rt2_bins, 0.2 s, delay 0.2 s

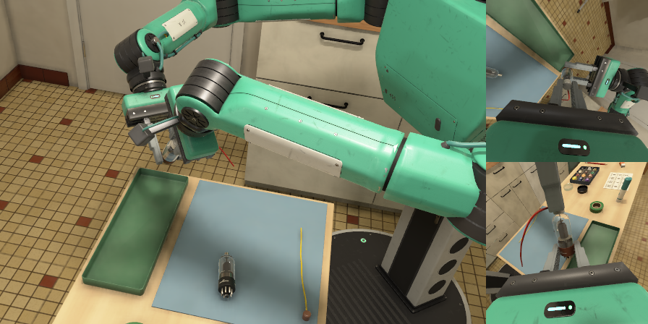R 681 -43 150, 0 82 -57, 100 -1 -1, 29. L 681 6 215, 0 -58 -81, 0 -81 58, 17. Camera 916 653 755, -38 -67 -64, -90 43 8

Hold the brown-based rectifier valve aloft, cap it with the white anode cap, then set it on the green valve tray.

0 128 128 128 128 128 128 255 128 128 128 127 128 128 151
